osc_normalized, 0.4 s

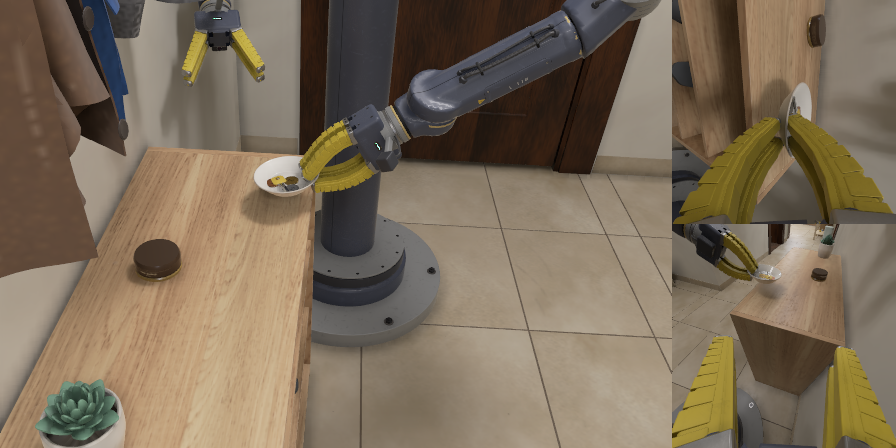R 304 -183 91, 75 48 -46, 54 -84 -1, 110. L 509 78 51, 43 -73 -53, 27 -46 85, 3. Camera 1368 413 653, -76 -25 -60, -34 94 4

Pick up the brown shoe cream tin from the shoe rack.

[0.000, 0.000, 0.000, 0.000, 0.000, 0.000, -1.00, -0.074, 0.027, -0.141, -0.008, 0.004, -0.257, 1.00]
